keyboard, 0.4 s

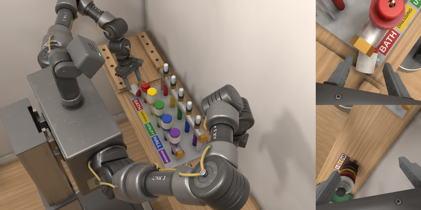R 206 1035 564, 0 100 0, 34 0 94, 110. L -124 1350 1102, 25 94 -23, -68 0 -74, 57. Base. Camera 1422, -1 81 59, 100 1 0

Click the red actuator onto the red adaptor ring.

L> f41 q1
